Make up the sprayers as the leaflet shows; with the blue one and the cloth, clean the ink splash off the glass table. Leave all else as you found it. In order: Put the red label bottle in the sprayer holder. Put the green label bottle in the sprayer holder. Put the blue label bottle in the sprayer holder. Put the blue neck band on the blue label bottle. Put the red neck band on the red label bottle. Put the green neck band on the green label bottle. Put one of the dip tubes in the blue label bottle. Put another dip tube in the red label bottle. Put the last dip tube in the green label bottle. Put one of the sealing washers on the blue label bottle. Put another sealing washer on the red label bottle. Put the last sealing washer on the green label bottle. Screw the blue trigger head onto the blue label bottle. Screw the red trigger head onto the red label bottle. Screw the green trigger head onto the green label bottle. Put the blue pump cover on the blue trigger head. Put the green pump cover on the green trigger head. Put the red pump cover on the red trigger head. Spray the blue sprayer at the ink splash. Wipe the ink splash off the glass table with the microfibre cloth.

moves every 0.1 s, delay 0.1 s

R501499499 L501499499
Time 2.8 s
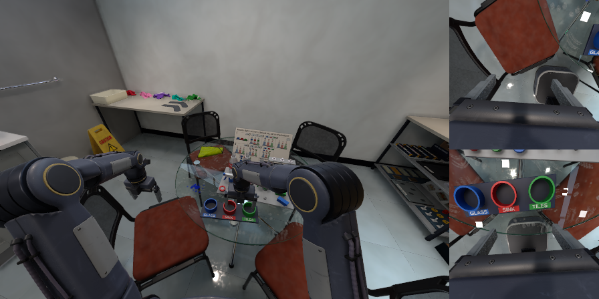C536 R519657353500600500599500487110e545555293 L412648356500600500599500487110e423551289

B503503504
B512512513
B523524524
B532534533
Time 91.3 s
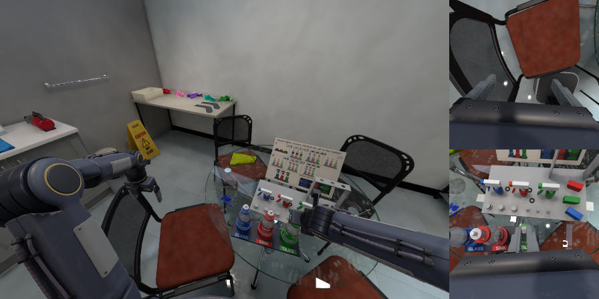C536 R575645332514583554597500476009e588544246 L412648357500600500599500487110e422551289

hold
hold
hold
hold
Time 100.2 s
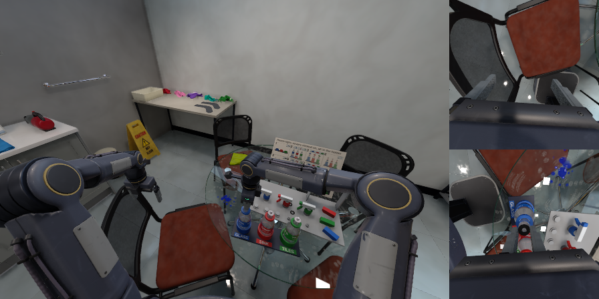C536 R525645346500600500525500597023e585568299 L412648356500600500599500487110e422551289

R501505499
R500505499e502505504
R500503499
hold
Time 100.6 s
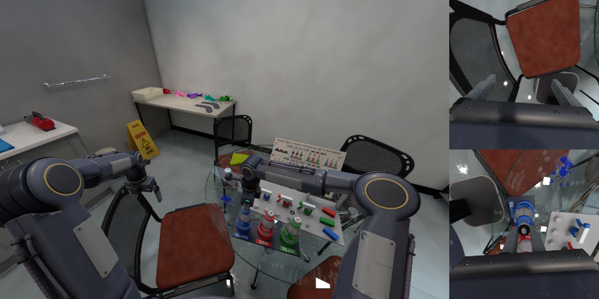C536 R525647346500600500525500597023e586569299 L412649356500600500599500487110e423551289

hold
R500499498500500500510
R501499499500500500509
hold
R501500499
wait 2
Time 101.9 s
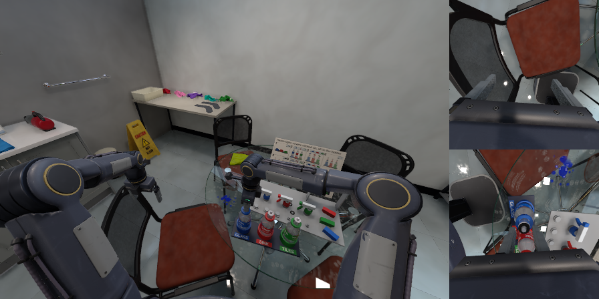C536 R526642346500600500525500597032e586567298 L412649356500600500599500487110e422551289

R528468503500497500500
R539473507500496500500
R546479510500496500500e520500485
R550486513500496500500
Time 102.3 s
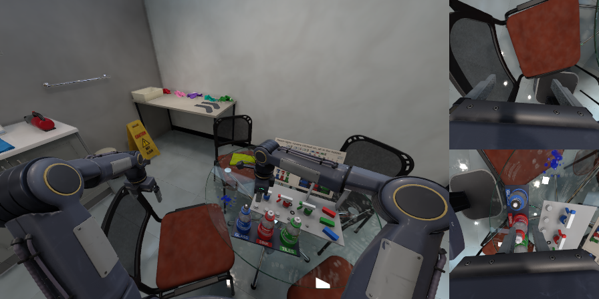C536 R541631349500600500520500598032e593565290 L412649357500600500599500487110e422551289

R550492515500496500500
R549497517500496500500
R548501519500495500500
R548507521500495499500
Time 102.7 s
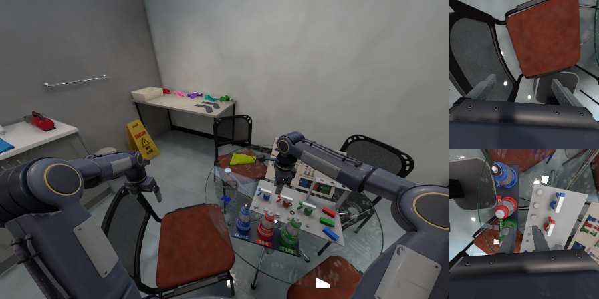C536 R562629357499600500514500599032e599567288 L412648357500600500599500487110e422551289

R545512522500496499500
R543518523501496500500e511521511
R540523523501496500500e510525514
R536530521500496500500
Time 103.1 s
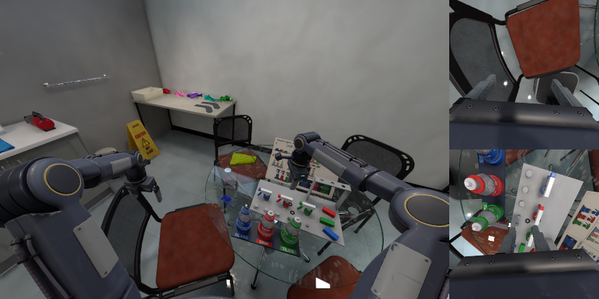C536 R579635366499600500508500600032e602573290 L412648356500600500599500487110e422551289

R531536520500495499500
R525540517501495499500
R521545515501496500500
R515547512501496500500
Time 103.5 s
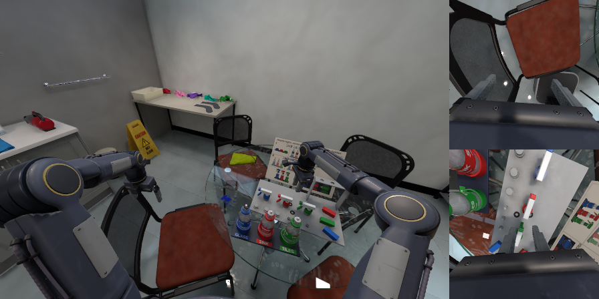C536 R592653375500600500501500600032e606586298 L412648356500600500599500487110e422551288

R511549509500496500500e504530512
R507550506500496500500e504531511
R505548504501497500500e503528510
R502539501e502521506
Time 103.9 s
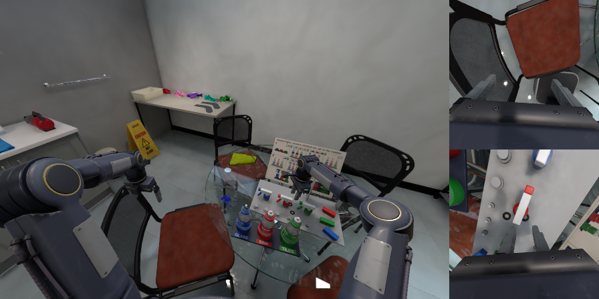C536 R596675378499600500495500600032e607599303 L412648356500600500599500487110e422551288

R501529500e501517505
R500514500
R500504499
hold
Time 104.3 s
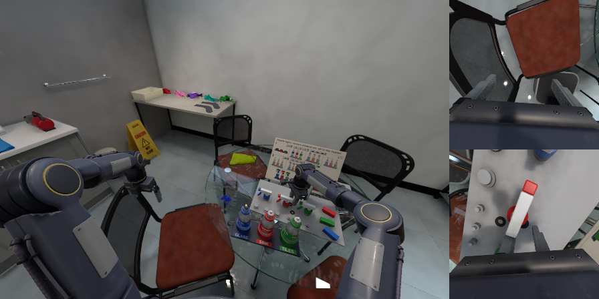C536 R596683379500600500495500600032e608603304 L412648356500600500599500487110e422551288

hold
hold
hold
R499499500
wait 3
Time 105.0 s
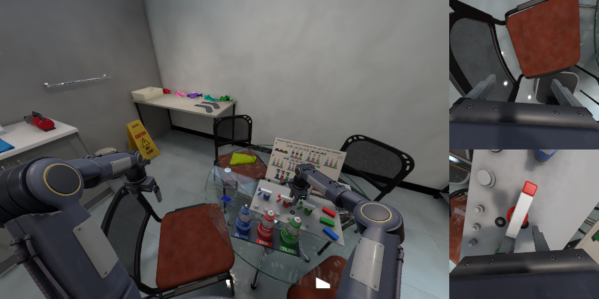C536 R596683379500600500495500600032e608603304 L412648356500600500599500487110e422551288

R500507498
R501514498500500499500
R501516498
R500511499
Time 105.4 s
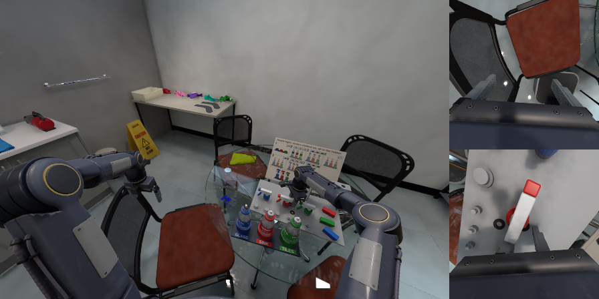C536 R596688378500600500495500600032e607605304 L412648356500600500599500487110e422551288

R500505499
hold
R500500499500500500487
hold
hold
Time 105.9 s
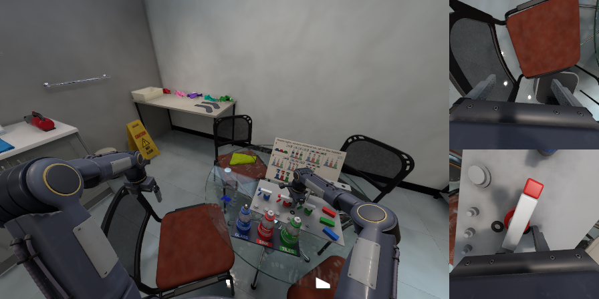C536 R596689378500600500495500600032e608606305 L412648356500600500599500487110e422551288

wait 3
R500500499500500500494
hold
hold
R504498504
R507494509
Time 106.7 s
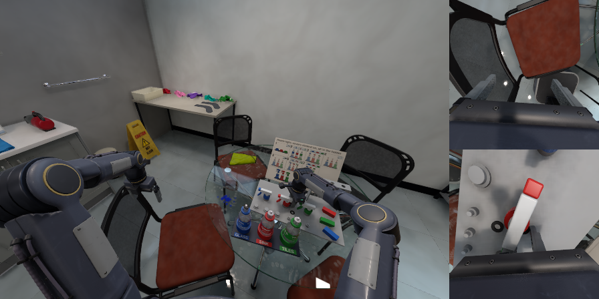C536 R596689379500600500495500600023e607606305 L412648356500600500599500487110e422551288

R505485508
R501475503
R497462496500502500500
R491451491500504500500e501472490
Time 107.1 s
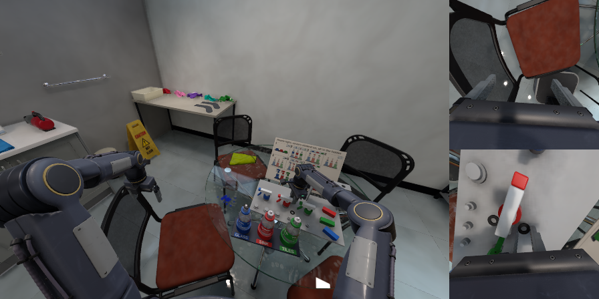C536 R598682381500600500495500600023e606602305 L412648356500600500599500487110e422551288

R485448486500505500500e502469486
R480451481500505500500e501468485
R475456476500505500500
R471459473500505500500
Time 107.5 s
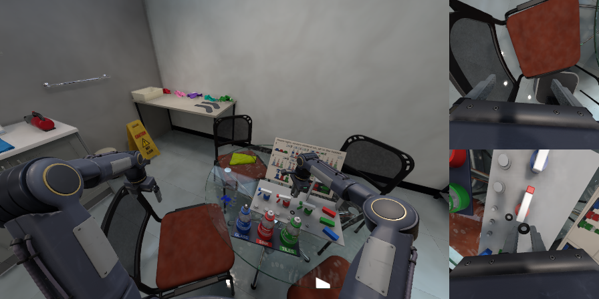C536 R590660375501600501503499600023e607587297 L412648356500600500599500487110e422551288

R469464470499505500500
R466466468499505501500
R464470466499505501500
R463474465500505501500e495477482
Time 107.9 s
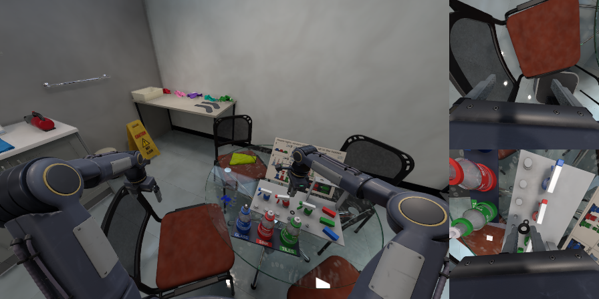C536 R577645362501600500510500599023e605573289 L412648356500600500599500487110e422551289

R462477464500505500500
R462480464499505500500
R462484465499504501500
R465490468500503501500
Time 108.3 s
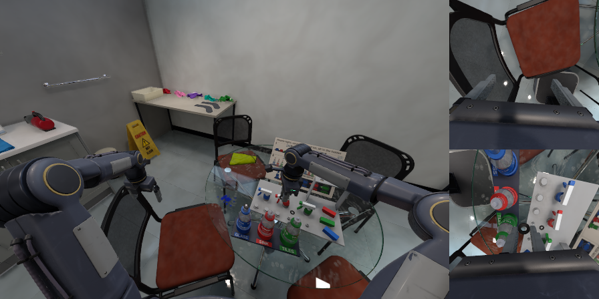C536 R561636347501600500517500598023e601564281 L412648356500600500599500487110e422551289

R475500476
R487508487
R495508494
hold
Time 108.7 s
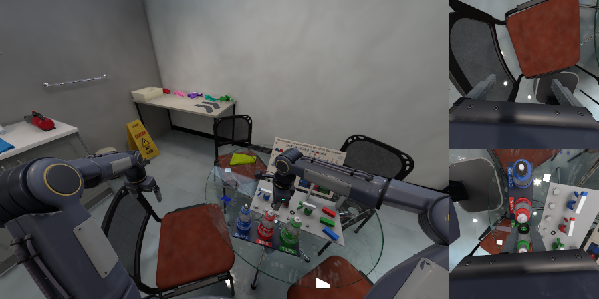C536 R552636339500600500519500598023e600561279 L412648357500600500599500487110e423551289

hold
hold
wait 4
R501501499
R500503499
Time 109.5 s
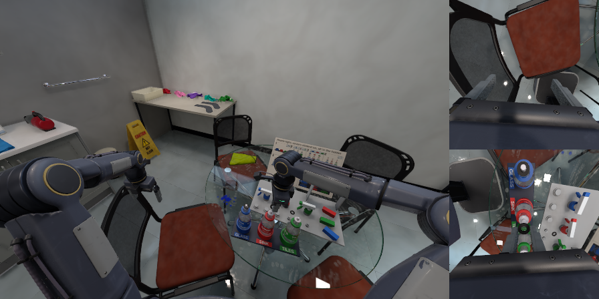C536 R552637339500600500519500598023e600561279 L412648357500600500599500487110e422551289

R500505499
R499505499
R499505499
R499505499
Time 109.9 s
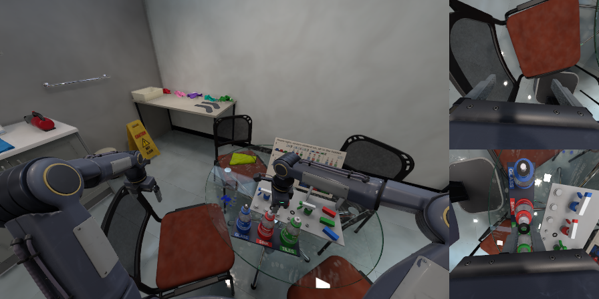C536 R551640339500600500519500598023e600562280 L412648357500600500599500487110e422551289

R500505499
R500506499e503505505
R501506499
R501505499
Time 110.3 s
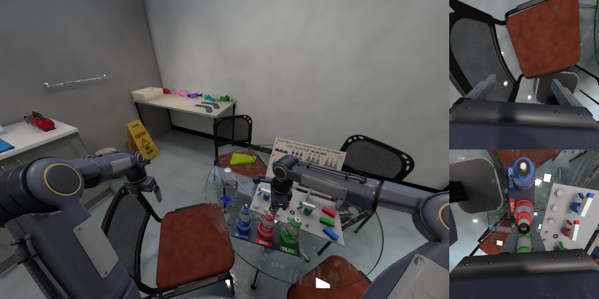C536 R551642339500600500519500598023e601564281 L412648357500600500599500487110e422551289

R500505499
R500505499
R500505499
R500505499
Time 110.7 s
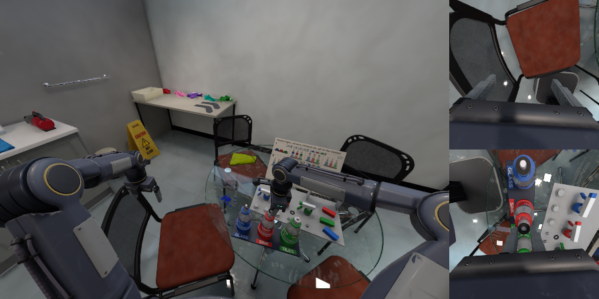C536 R551644339500600500519500598023e601564282 L412648356500600500599500487110e422551289

R500505499
R500505499
R501504499
R501502499
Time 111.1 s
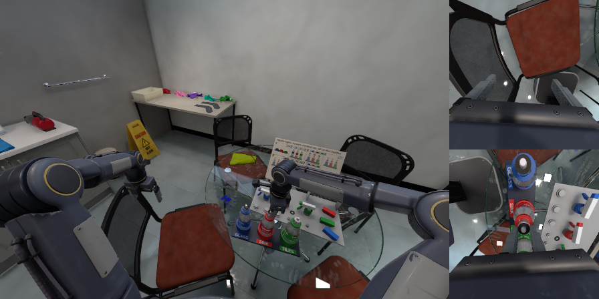C536 R551647339500600500519500598023e601565283 L412648357500600500599500487110e422551289

hold
hold
R500500499500500500510
R500500499500500500509
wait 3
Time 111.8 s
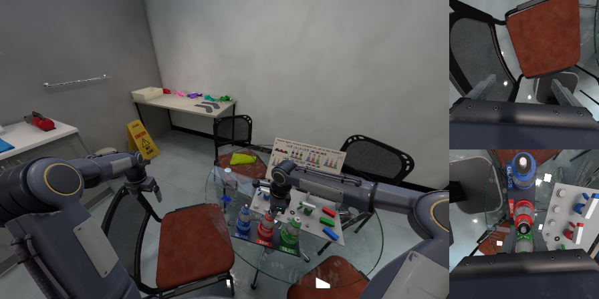C536 R551647339500600500519500598033e601565283 L412648357500600500599500487110e422551289

hold
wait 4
R503489499
R506481499
R514484501500501500500
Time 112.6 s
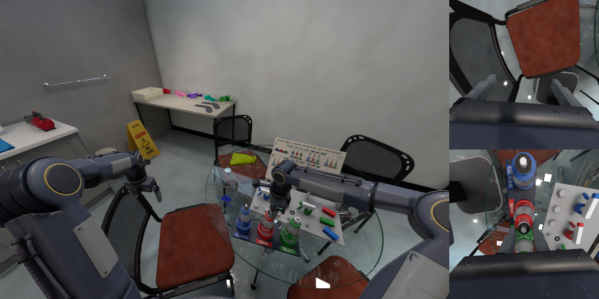C536 R552644339500600500519500598032e601563281 L412648356500600500599500487110e422551289

R523495504500503500500
R533507508500505500500
R538517511500506500500e514512499
R541524516500506500500
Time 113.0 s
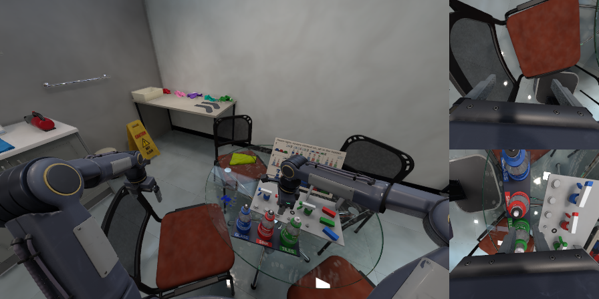C536 R563644342500600500524500597032e605565279 L412648357500600500599500487110e422551289

R541528519500507500500
R538531522500507500500
R534532523501507500500
R531534525501507499500
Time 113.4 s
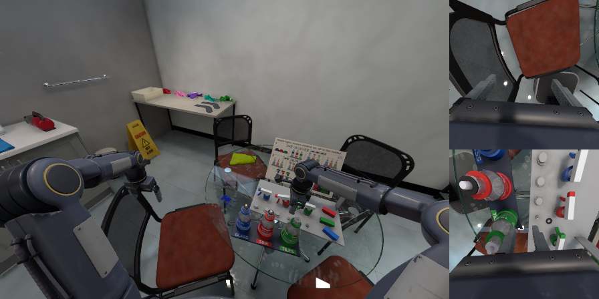C536 R578655349500600499533501594032e609572282 L412648357500600500599500487110e422551289

R529537526500507499500
R524539526500507500500e505534523
R520540524501506500500e504535522
R512535516501504500500e501528517
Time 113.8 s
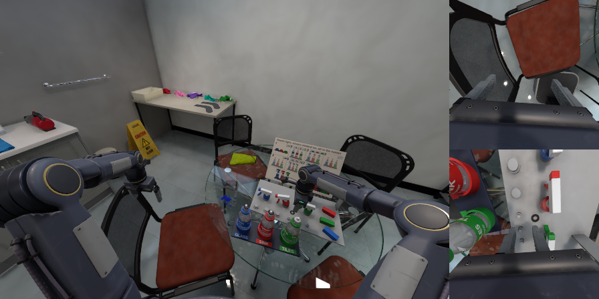C536 R591673362500600499543501590032e612588293 L412648356500600500599500487110e422551288

R506528509e500520512
R502514504e499511507
Re499503503
hold
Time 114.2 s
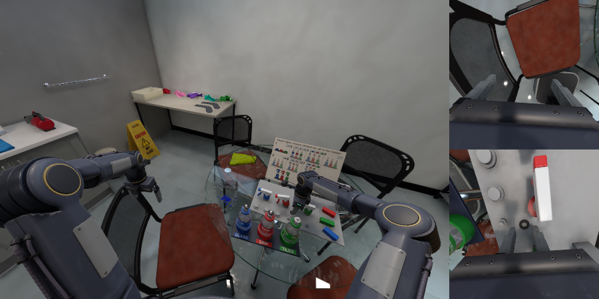C536 R593683365500600500545501589032e612593296 L412648356500600500599500487110e422551288

R499499499
R499501499
R499507499
R498514499500500499500
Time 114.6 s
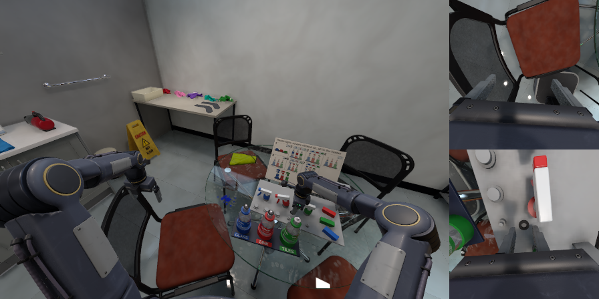C536 R593683366500600500545500589032e612593296 L412648356500600500599500487110e422551289

R499516500
R499512500
R500506499
hold
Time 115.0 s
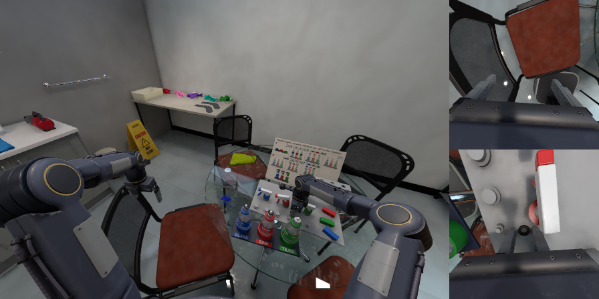C536 R593689366501600500545500589032e611596298 L412648356500600500599500487110e422551288

hold
R500501499501500500487
hold
R500501499500500500500
hold
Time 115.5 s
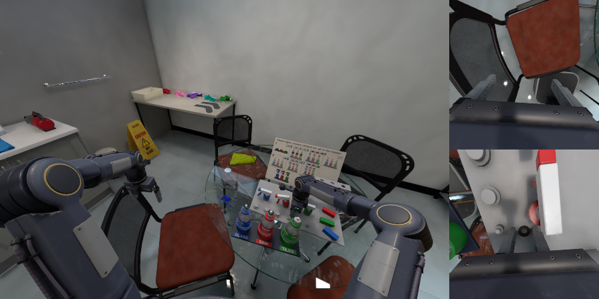C536 R593689366500600500545500589026e612596298 L412648356500600500599500487110e422551289

hold
hold
R501501500501500500494
hold
hold
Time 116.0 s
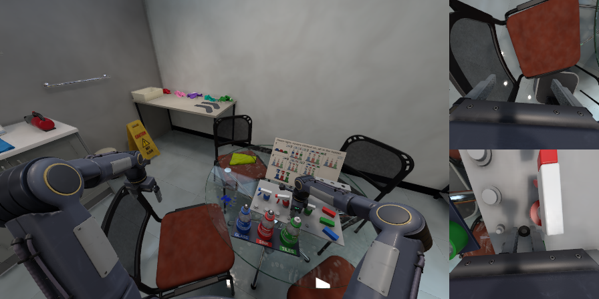C536 R593689366500600500545500589023e612596298 L412649357500600500599500487110e422551289

R501486499
R499471497e500486493
R493458488500500500500e501476486
R489454479
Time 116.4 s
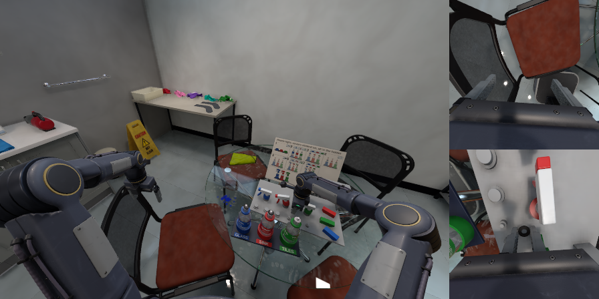C536 R592679363501600501545499589023e612589293 L412648356500600500599500487110e422551288

R487452473
R485453470
R484455469
R483454469
